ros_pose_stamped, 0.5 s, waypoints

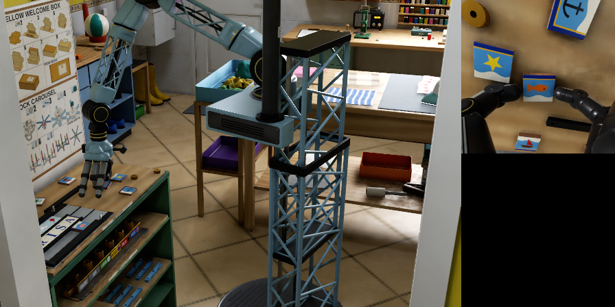R 563 368 22, -2 4 -100, -48 88 5, 49, tips 0 -37 158, 30 125 157, 0 35 161, -30 125 157. Base. Camera -979 1643 978, 55 -74 -40, -80 -59 -1
pose: {position: {x: 0.5633, y: 0.3681, z: 0.0223}, orientation: {x: 0.245, y: -0.969, z: -0.024, w: 0.006}}
gripper: {position: 0.0487}
thumb: {thumb_x: 0.0000, thumb_y: -0.0374, thumb_z: 0.1579}
index: {index_x: 0.0303, index_y: 0.1247, index_z: 0.1567}
middle: {middle_x: 0.0000, middle_y: 0.0345, middle_z: 0.1606}
ring: {ring_x: -0.0303, ring_y: 0.1249, ring_z: 0.1566}
base: {forward: 0.0000, left: 0.0000, turn_left: 0.000}

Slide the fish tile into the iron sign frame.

pose: {position: {x: 0.5636, y: 0.3677, z: 0.0221}, orientation: {x: 0.245, y: -0.969, z: -0.024, w: 0.004}}
gripper: {position: 0.0389}
thumb: {thumb_x: 0.0000, thumb_y: -0.0324, thumb_z: 0.1578}
index: {index_x: 0.0303, index_y: 0.1250, index_z: 0.1572}
middle: {middle_x: 0.0000, middle_y: 0.0295, middle_z: 0.1596}
ring: {ring_x: -0.0303, ring_y: 0.1243, ring_z: 0.1564}
